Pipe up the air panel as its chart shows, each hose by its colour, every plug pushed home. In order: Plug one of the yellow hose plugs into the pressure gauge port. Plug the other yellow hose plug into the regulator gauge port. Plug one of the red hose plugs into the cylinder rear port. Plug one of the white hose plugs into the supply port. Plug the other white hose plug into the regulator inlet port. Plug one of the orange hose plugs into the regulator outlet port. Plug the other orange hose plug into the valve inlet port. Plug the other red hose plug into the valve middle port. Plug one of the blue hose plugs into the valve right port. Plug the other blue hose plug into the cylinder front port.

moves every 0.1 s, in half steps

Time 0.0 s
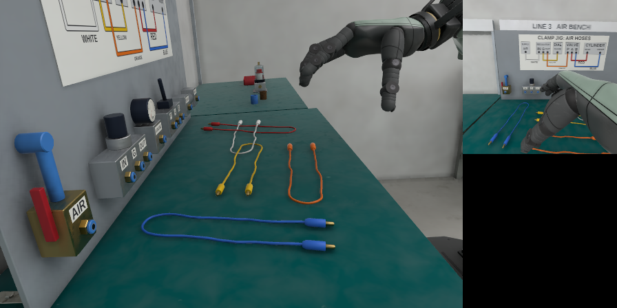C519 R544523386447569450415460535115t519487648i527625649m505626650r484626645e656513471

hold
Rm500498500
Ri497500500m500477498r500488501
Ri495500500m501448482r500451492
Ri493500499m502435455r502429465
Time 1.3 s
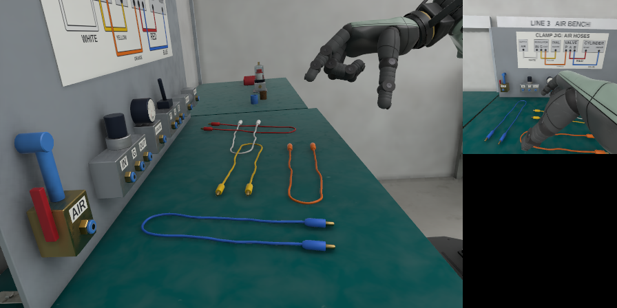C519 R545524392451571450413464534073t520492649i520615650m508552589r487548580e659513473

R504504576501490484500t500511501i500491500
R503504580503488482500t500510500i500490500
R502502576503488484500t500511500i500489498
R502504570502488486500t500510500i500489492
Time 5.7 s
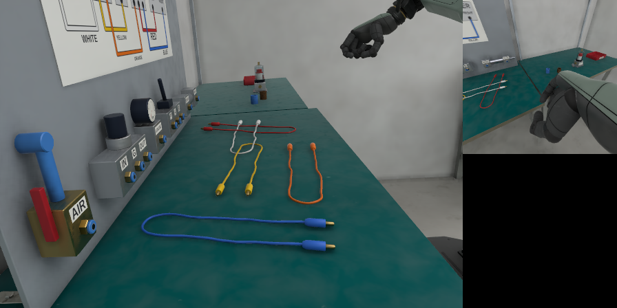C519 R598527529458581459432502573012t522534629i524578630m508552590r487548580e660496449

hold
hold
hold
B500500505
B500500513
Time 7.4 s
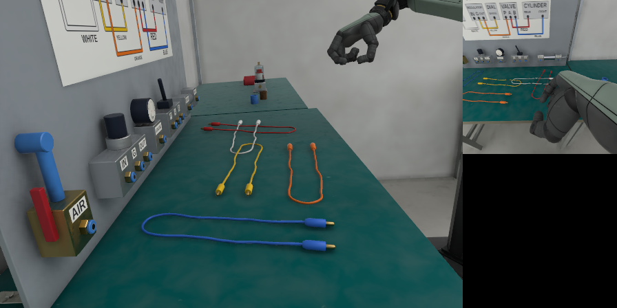C519 R580526485483581444405502532012t522534629i524578630m508552590r487548580e671496444

B500500560
B500500556
B500500552
B500500546
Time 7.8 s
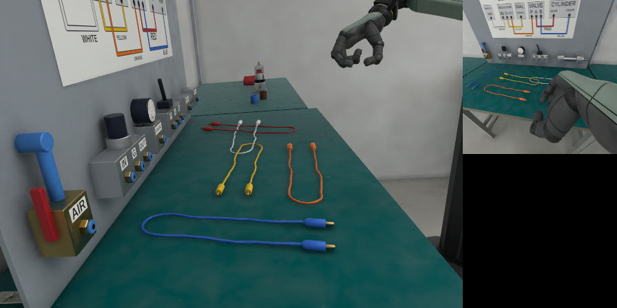C519 R579526468493581442401502516012t522534629i524578630m508552590r487548580e676496444

B500500540
B500500532
B500500525
B500500517
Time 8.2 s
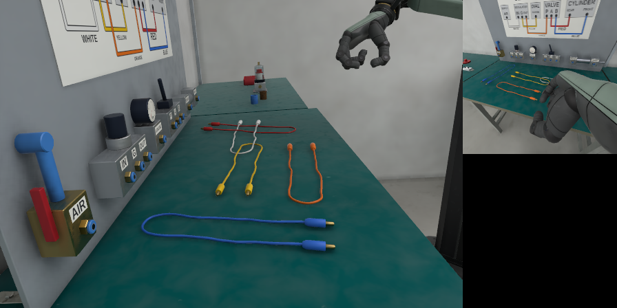C519 R579526459498581442400502506012t522534629i524578630m508552590r487548580e679496444

R499500502500502500500 B500500508
B502500502
B508500500
B517500499
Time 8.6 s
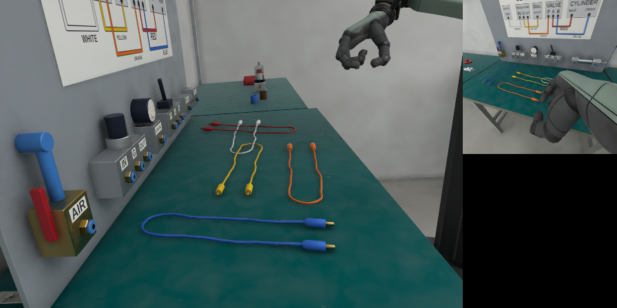C519 R578526457498581442400502506012t522534629i524578630m508552590r487548580e678496443

B525500499
B532500500
B539500501
B545500501
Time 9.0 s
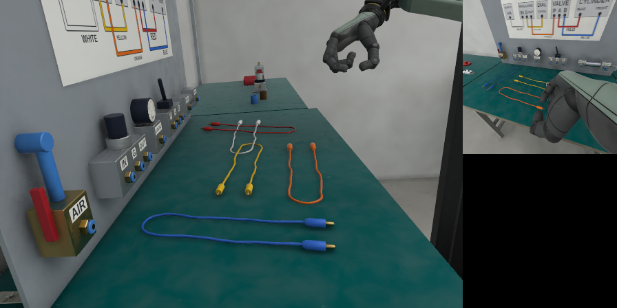C519 R566526446498581442400502506012t522534629i524578630m508552590r487548580e668496433

B550500500
B554500500
B557500501
B559500501
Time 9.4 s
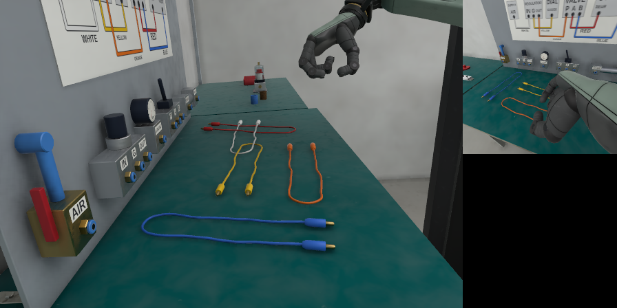C519 R548526429498581442400502506012t522534629i524578630m508552590r487548580e650496417

B561500501
B561500501
B559500501
B557500501
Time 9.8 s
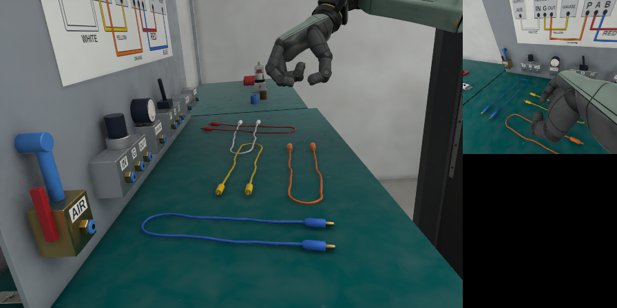C519 R528527410499581442400502506012t522534629i524578630m508552590r487548580e631496399

B553500501
B549500500
B543500500
B537500500
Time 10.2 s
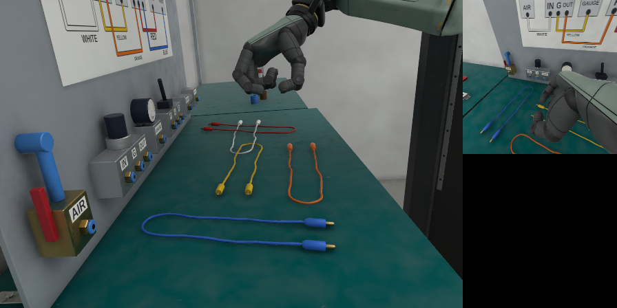C519 R513527396499581442400502506012t522534629i524578630m508552590r487548580e615496383

B530500501
B523500501
B515500500
hold
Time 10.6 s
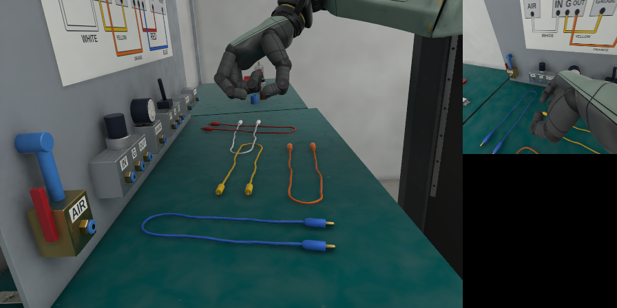C519 R506527390499581442400502506012t522534629i524578630m508552590r487548580e607496376

hold
hold
hold
hold
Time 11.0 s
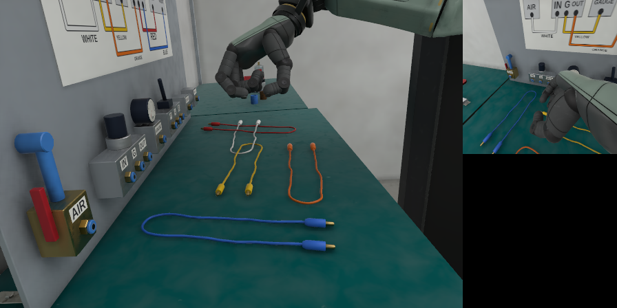C519 R507526390498581442400502506012t522534629i524578630m508552590r487548580e607496376

R495526509501502498500
R492554520501506498500
R489574530496510499500
R488588538492512498500
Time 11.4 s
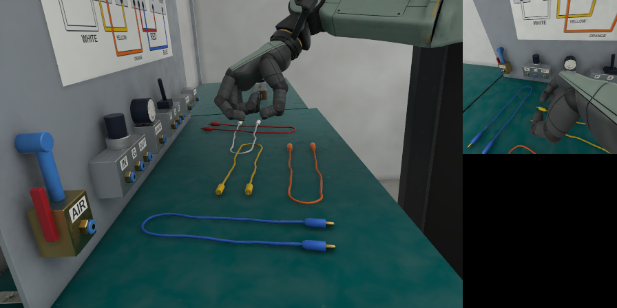C519 R505539395497580440401504511012t522534629i524578630m508552590r487548580e605496376

R487594538497512497500
R487590536504510495500
R489576530507510496500
R493558523509508497500
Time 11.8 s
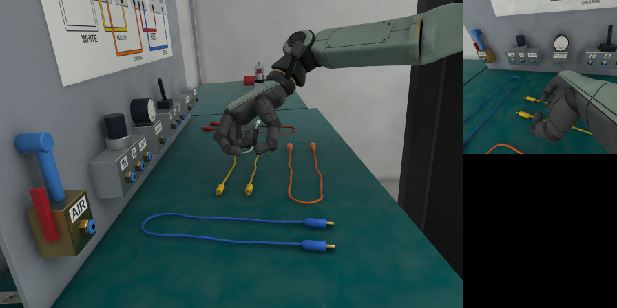C519 R502558402495580441402507518012t522534629i524578630m508552590r487548580e600497379

R497530511
R499508504
hold
hold
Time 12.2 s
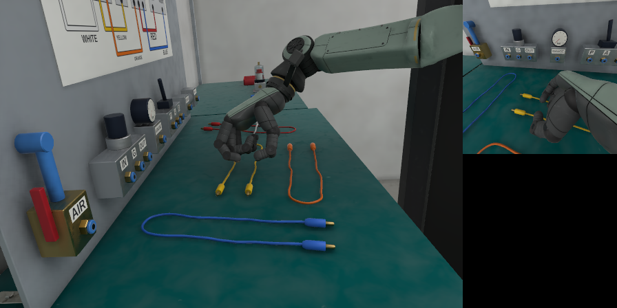C519 R502561404495582443402507519012t522534629i524578630m508552590r487548580e599497380

R498512470513498498500
R497524441524494497500
R496530436524492497500
R498534445520494498500
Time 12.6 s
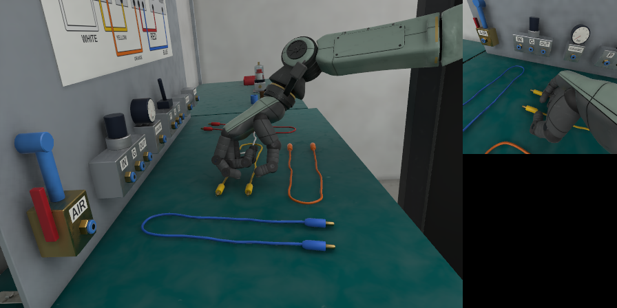C519 R501566393500590456402507516012t522534629i524578630m508552590r487548580e606496380

R498530466513496500500
R498524485
R499514496
hold
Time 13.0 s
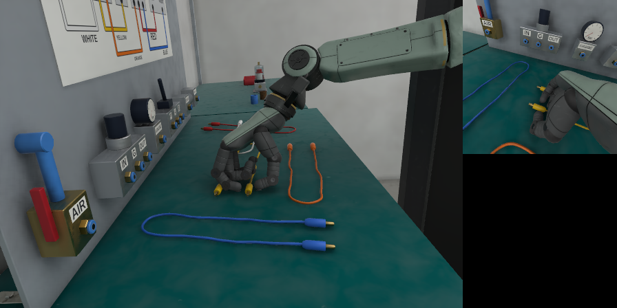C519 R501570390500591459401506515012t522534629i524577629m508552590r487548580e608496381

hold
Ri499501502
Rt500503500i500499502
R502504499501500498500t500505500i500497501
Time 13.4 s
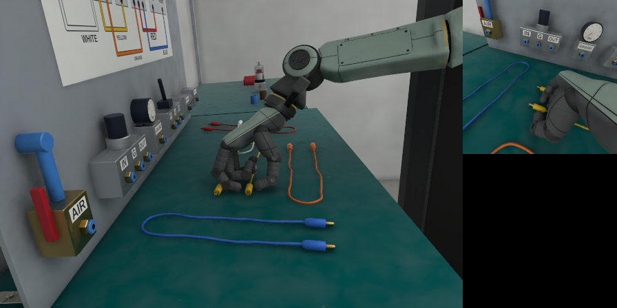C519 R501570390499591459401506515010t522535629i524577630m508552590r487548580e608496381

Ri500496501
R503506497i500495500
Rt500502500
Ri501495500
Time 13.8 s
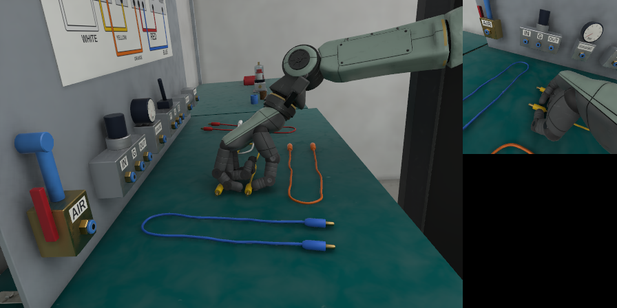C519 R500570390499591460401506515004t522539629i524573630m508552590r487548580e608496381

Rt500502500i501496501
Rt500497500i501496501
Ri500496501
Ri500495500
